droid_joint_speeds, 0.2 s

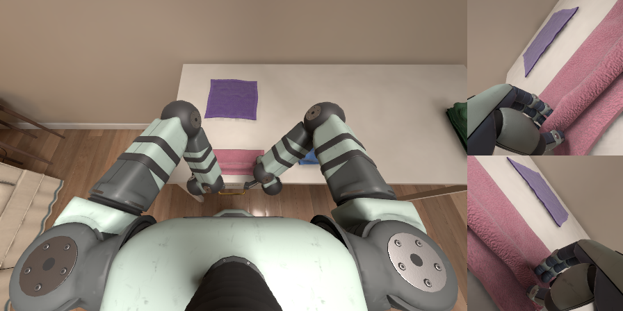R joints 81 5 35 115 64 75 30, 382 -116 823, 19 1 -98, 98 2 19, 16, tips 13 27 104, 18 56 106, 3 55 105, -12 56 103. L joints 85 -16 21 114 73 63 62, 381 113 826, 18 1 -98, -98 0 -18, 17, tips 13 -26 104, 18 -55 107, 3 -56 106, -12 -57 103. Torso joints 836. Base. Head 0 66. Camera 114 -2 1546, 41 0 -91, 0 -100 0

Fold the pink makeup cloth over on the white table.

[0.25, -0.17, -0.23, 0.10, -0.42, -0.30, -0.07, 0.42, 0.001, -0.027, -0.003, -0.003, 0.021, -0.005, 0.000, 0.014, -0.002, 0.004, -0.002, -0.003, 0.19, 0.13, 0.06, 0.11, -0.57, -0.09, -0.62, 0.44, 0.000, 0.016, -0.003, -0.002, -0.014, -0.006, 0.002, -0.013, -0.003, 0.005, -0.006, -0.002, 0.002, 0.000, 0.000, 0.00, 0.00, 0.00]
